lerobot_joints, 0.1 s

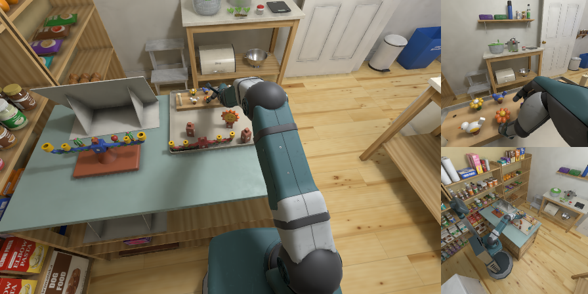R joints -13 60 74 -10 59, 813 215 88, 35 61 -71, 87 -50 0, 36, tips 15 12 125, 15 82 126, 6 43 74. Torso joints 687. Base. Head 0 54. Camera 13 173 768, 58 0 -81, 0 -100 0
{"j1.pos": -13.2, "j2.pos": 59.9, "j3.pos": 74.4, "j4.pos": -9.8, "j5.pos": 58.7, "grip.pos": 37, "thumb_x.pos": 14.7, "thumb_y.pos": 11.6, "thumb_z.pos": 124.7, "index_x.pos": 15.1, "index_y.pos": 82.0, "index_z.pos": 125.5, "middle_x.pos": 5.8, "middle_y.pos": 43.1, "middle_z.pos": 73.7, "t1.pos": 686.7, "forward.pos": 0.0, "left.pos": 0.0, "turn_left.pos": 0.0, "pan.pos": -0.1, "tilt.pos": 54.5}

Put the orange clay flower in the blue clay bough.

{"j1.pos": -12.9, "j2.pos": 61.1, "j3.pos": 73.1, "j4.pos": -9.9, "j5.pos": 58.7, "grip.pos": 38, "thumb_x.pos": 15.2, "thumb_y.pos": 11.5, "thumb_z.pos": 124.7, "index_x.pos": 15.3, "index_y.pos": 82.6, "index_z.pos": 125.8, "middle_x.pos": 5.8, "middle_y.pos": 43.1, "middle_z.pos": 73.8, "t1.pos": 686.7, "forward.pos": 0.0, "left.pos": 0.0, "turn_left.pos": 0.0, "pan.pos": -0.1, "tilt.pos": 54.5}
